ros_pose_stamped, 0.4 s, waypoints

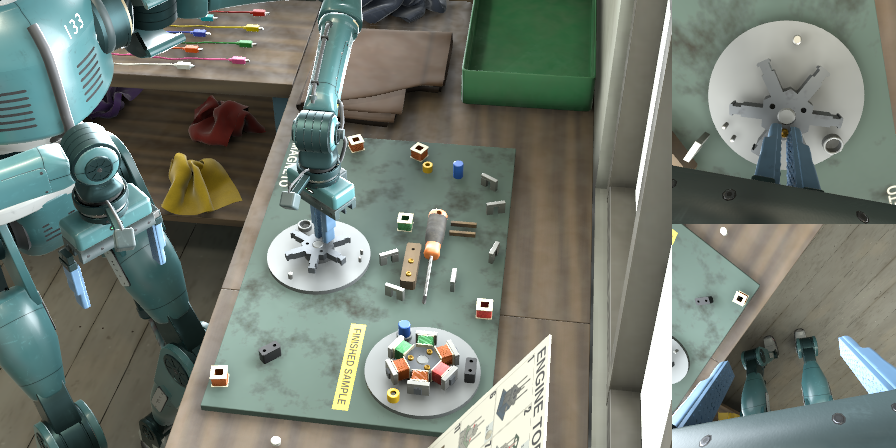R 408 -84 257, 0 0 -100, 0 -100 0, 110. L 358 303 56, 0 0 -100, -100 -7 0, 8. Base. Camera 1441 -525 1301, -58 46 -67, 65 76 -5
right_pose: {position: {x: 0.4081, y: -0.0839, z: 0.2567}, orientation: {x: 1.000, y: 0.000, z: 0.000, w: 0.000}}
right_gripper: {position: 0.1100}
left_pose: {position: {x: 0.3583, y: 0.3028, z: 0.0564}, orientation: {x: -0.730, y: 0.684, z: 0.001, w: 0.001}}
left_gripper: {position: 0.0075}
base: {forward: 0.0000, left: 0.0000, turn_left: 0.000}

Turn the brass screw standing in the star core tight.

right_pose: {position: {x: 0.4081, y: -0.0840, z: 0.2563}, orientation: {x: 1.000, y: 0.000, z: 0.000, w: 0.000}}
left_pose: {position: {x: 0.3585, y: 0.3027, z: 0.0568}, orientation: {x: -0.323, y: 0.946, z: 0.000, w: 0.002}}
left_gripper: {position: 0.0000}
base: {forward: 0.0000, left: -0.0001, turn_left: 0.000}
